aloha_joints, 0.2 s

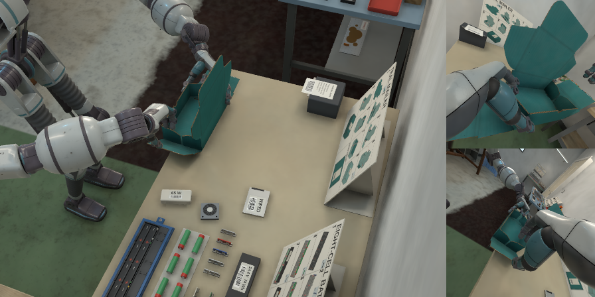R joints 70 64 -55 109 108 -62 -61, 613 -231 994, 12 14 -98, -1 99 14, 55, tips 21 20 153, 30 96 154, 6 95 154. L joints 27 42 -28 110 74 -32 32, 613 79 867, -5 -87 -50, -100 8 -4, 95, tips 22 9 152, 30 -52 80, 12 -162 146. Torso joints 502. Base. Camera 1212 -1196 2352, -23 57 -79, 94 34 -3
[0.479, 0.727, -0.485, 1.922, 1.300, -0.564, 0.557, 0.80, 0.022, 0.009, 0.152, 0.030, -0.052, 0.080, 0.012, -0.162, 0.146, 1.226, 1.121, -0.953, 1.906, 1.885, -1.079, -1.057, 0.46, 0.021, 0.020, 0.153, 0.030, 0.096, 0.154, 0.006, 0.095, 0.154, 0.502, 0.000, 0.000, 0.000]

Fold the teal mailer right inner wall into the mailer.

[0.481, 0.727, -0.485, 1.921, 1.302, -0.564, 0.554, 0.77, 0.022, 0.007, 0.153, 0.030, -0.052, 0.080, 0.012, -0.159, 0.148, 1.122, 1.163, -0.892, 1.797, 2.122, -1.083, -1.291, 0.46, 0.021, 0.020, 0.153, 0.030, 0.096, 0.154, 0.006, 0.096, 0.155, 0.502, 0.000, 0.000, 0.000]
